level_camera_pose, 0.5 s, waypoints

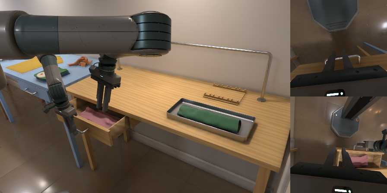R -227 478 804, -27 96 -5, -77 -18 61, 26. L -451 703 936, 5 100 4, -80 2 61, 26. Base. Camera 1419, -4 48 88, 100 8 0
R443619451473596495423482561026 L387676484505600504420502561026 B500500500

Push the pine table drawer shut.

R443619451474596496423482561026 L393675491506600505420502561026
